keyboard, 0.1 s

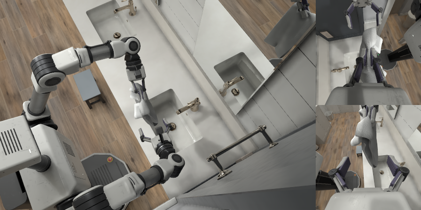R -38 1002 294, -37 44 82, 91 0 41, 96. L -81 965 405, 19 65 -74, -97 0 -25, 9. Camera 1518, -1 93 36, 100 1 0

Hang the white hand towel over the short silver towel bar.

R> a1 w3 L> x3
